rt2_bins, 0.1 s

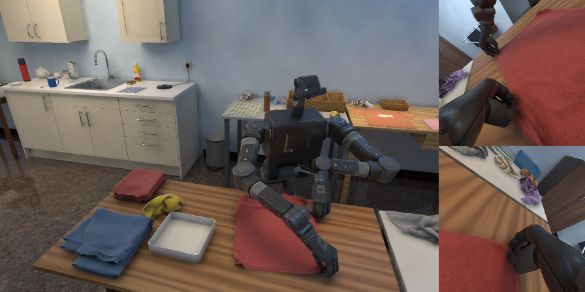R 697 -134 12, 2 3 -100, 60 80 3, 0, tips 16 45 120, 21 58 123, 4 59 123, -13 58 122, -28 61 109. L 412 -30 18, 0 0 -100, -95 32 0, 1, tips 16 -43 121, 21 -58 124, 4 -60 124, -13 -57 122, -28 -59 109. Base. Camera 1381 -599 843, -90 13 -42, 16 99 -2

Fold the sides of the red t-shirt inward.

0 128 127 128 128 127 128 255 128 128 128 128 127 128 128 128 128 128 128 128 128 128 128 128 128 128 128 128 128 255 128 128 128 128 128 128 128 128 128 128 128 128 128 128 128 128 128 128
